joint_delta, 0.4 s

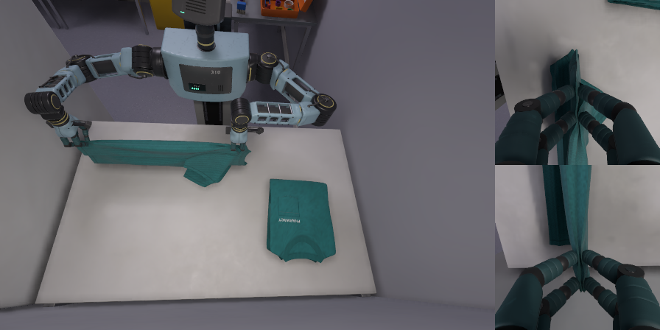R joints -28 69 50 115 81 -115 10, 331 -483 197, 1 0 -100, 100 0 1, 1, tips 18 -5 131, 19 12 132, -19 14 131, -19 -4 131. L joints 90 49 -79 133 -83 98 84, 333 126 197, 1 0 -100, 100 0 1, 0, tips 18 7 132, 19 -10 132, -19 -8 132, -19 9 132. Torso joints 678. Base. Camera 832 81 1056, -43 9 -90, 2 100 9

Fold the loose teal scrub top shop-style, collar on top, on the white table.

R324495704539567485506499t500529480i500457467m500460472r500537467 L532504538546570520553499t500469479i500542466m500541466r500458466 B500500500
